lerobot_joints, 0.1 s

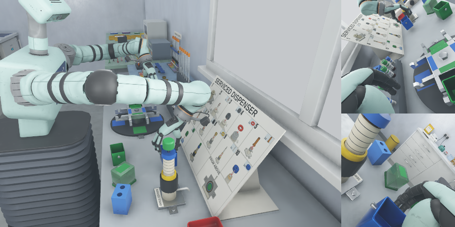R joints 100 65 -101 69 -114 141 -38, 497 -365 84, 0 0 -100, -100 -8 0, 41, tips 13 13 104, 18 66 105, 3 66 105. L joints 74 61 -46 111 111 -79 23, 494 104 137, -1 0 -100, -45 89 0, 67, tips 13 1 105, 18 -79 105, 3 -78 106. Torso joints 203. Base. Camera 384 -1005 544, 17 88 -45, 98 -19 -1
{"right_j1.pos": 100.0, "right_j2.pos": 64.8, "right_j3.pos": -100.8, "right_j4.pos": 69.5, "right_j5.pos": -114.0, "right_j6.pos": 140.5, "right_j7.pos": -38.0, "right_grip.pos": 51, "right_thumb_x.pos": 12.6, "right_thumb_y.pos": 12.5, "right_thumb_z.pos": 104.3, "right_index_x.pos": 18.1, "right_index_y.pos": 65.7, "right_index_z.pos": 105.3, "right_middle_x.pos": 3.4, "right_middle_y.pos": 66.3, "right_middle_z.pos": 105.0, "left_j1.pos": 73.5, "left_j2.pos": 60.8, "left_j3.pos": -46.4, "left_j4.pos": 111.2, "left_j5.pos": 111.0, "left_j6.pos": -79.3, "left_j7.pos": 23.2, "left_grip.pos": 83, "left_thumb_x.pos": 12.7, "left_thumb_y.pos": 0.6, "left_thumb_z.pos": 104.6, "left_index_x.pos": 17.5, "left_index_y.pos": -78.9, "left_index_z.pos": 105.4, "left_middle_x.pos": 3.0, "left_middle_y.pos": -78.4, "left_middle_z.pos": 105.6, "t1.pos": 202.9, "forward.pos": 0.0, "left.pos": 0.0, "turn_left.pos": 0.0}

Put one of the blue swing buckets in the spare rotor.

{"right_j1.pos": 104.7, "right_j2.pos": 66.8, "right_j3.pos": -99.3, "right_j4.pos": 77.2, "right_j5.pos": -112.8, "right_j6.pos": 144.7, "right_j7.pos": -32.8, "right_grip.pos": 32, "right_thumb_x.pos": 13.5, "right_thumb_y.pos": 31.9, "right_thumb_z.pos": 100.6, "right_index_x.pos": 17.1, "right_index_y.pos": 51.7, "right_index_z.pos": 103.3, "right_middle_x.pos": 3.4, "right_middle_y.pos": 58.5, "right_middle_z.pos": 103.2, "left_j1.pos": 76.0, "left_j2.pos": 60.7, "left_j3.pos": -48.9, "left_j4.pos": 104.5, "left_j5.pos": 102.3, "left_j6.pos": -78.5, "left_j7.pos": 34.8, "left_grip.pos": 83, "left_thumb_x.pos": 12.7, "left_thumb_y.pos": 1.5, "left_thumb_z.pos": 104.6, "left_index_x.pos": 17.5, "left_index_y.pos": -79.1, "left_index_z.pos": 105.4, "left_middle_x.pos": 3.0, "left_middle_y.pos": -78.0, "left_middle_z.pos": 105.6, "t1.pos": 203.0, "forward.pos": 0.1, "left.pos": 0.1, "turn_left.pos": 0.0}
